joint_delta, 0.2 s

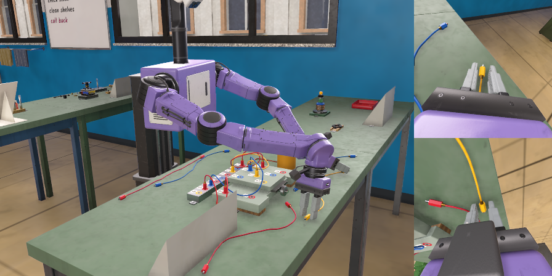R joints 69 19 111 39 -87 -108 -19, 650 -278 19, -6 -17 -98, 95 -32 0, 26. L joints 72 5 73 51 -125 -97 -37, 692 154 22, 63 60 -50, 69 -72 0, 26. Torso joints 832. Base. Camera 876 -1396 605, -44 85 -29, 89 45 -3

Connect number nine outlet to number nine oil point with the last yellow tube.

R499496497491496510493500 L495499503496493504498500 B500500500
